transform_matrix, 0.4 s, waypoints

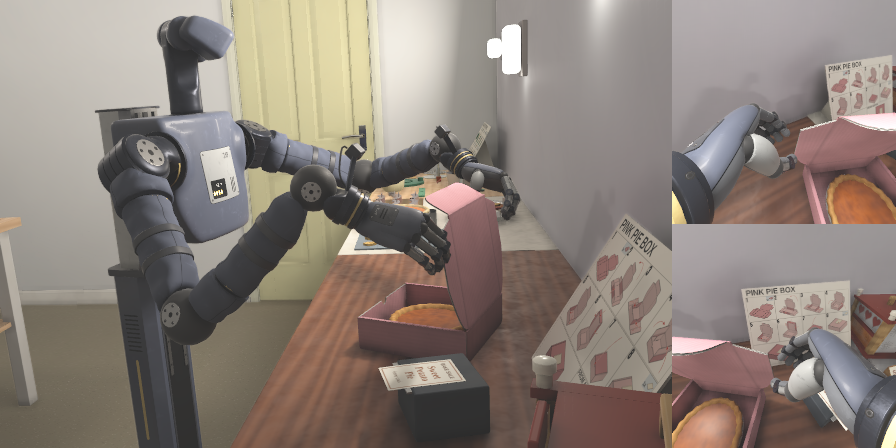R 639 -220 1024, 31 57 -76, 94 -32 14, 30, tips 15 24 124, 21 69 126, 4 69 125, -12 70 122, -28 72 110. L 696 136 1022, 12 -63 -76, -99 -2 -14, 30, tips 15 -25 124, 21 -70 125, 4 -69 125, -13 -70 121, -27 -72 109. Base. Camera 872 -1203 1298, -36 91 -21, 93 36 -7
right matrix: 0.165 0.937 0.307 0.639 0.760 -0.319 0.567 -0.220 0.629 0.140 -0.765 1.024; gripper: 0.030; thumb: 0.015 0.024 0.124; index: 0.021 0.069 0.126; middle: 0.004 0.069 0.125; ring: -0.012 0.070 0.122; little: -0.028 0.072 0.110
left matrix: -0.077 -0.989 0.124 0.696 -0.773 -0.020 -0.634 0.136 0.630 -0.145 -0.763 1.022; gripper: 0.030; thumb: 0.015 -0.025 0.124; index: 0.021 -0.070 0.125; middle: 0.004 -0.069 0.125; ring: -0.013 -0.070 0.121; little: -0.027 -0.072 0.109
base: 0.000 0.000 0.000

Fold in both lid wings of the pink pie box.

right matrix: 0.201 0.941 0.273 0.660 0.765 -0.325 0.555 -0.186 0.611 0.097 -0.785 1.008; gripper: 0.014; thumb: 0.015 0.032 0.124; index: 0.021 0.059 0.126; middle: 0.004 0.061 0.125; ring: -0.012 0.062 0.122; little: -0.028 0.063 0.110
left matrix: -0.043 -0.995 0.094 0.705 -0.787 -0.024 -0.616 0.099 0.615 -0.101 -0.782 1.006; gripper: 0.018; thumb: 0.015 -0.031 0.124; index: 0.021 -0.065 0.125; middle: 0.004 -0.061 0.125; ring: -0.013 -0.061 0.121; little: -0.027 -0.064 0.109
